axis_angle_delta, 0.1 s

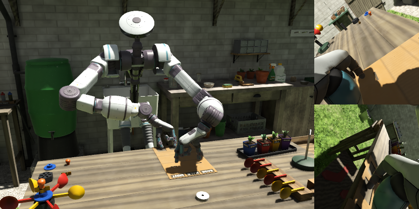R 593 80 838, 53 2 -85, 1 100 2, 38, tips 18 18 153, 21 98 155, 8 54 93. L 845 107 876, 4 -1 -100, 0 100 -1, 68, tips 22 2 153, 22 -118 155, 8 -55 93. Base. Camera 1944 -346 1502, -93 25 -28, 26 97 -1

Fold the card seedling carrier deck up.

right position: -1.6 -0.1 -0.6; rotation: 0.83 -0.40 -0.38 0.2; gripper: 3.7; thumb: 0.5 0.0 0.1; index: 0.0 0.0 0.0; middle: 0.1 0.0 0.0
left position: 0.2 0.1 -0.3; index: 0.0 0.0 0.0; middle: 0.0 0.0 0.0
base: 0.0 0.0 0.0
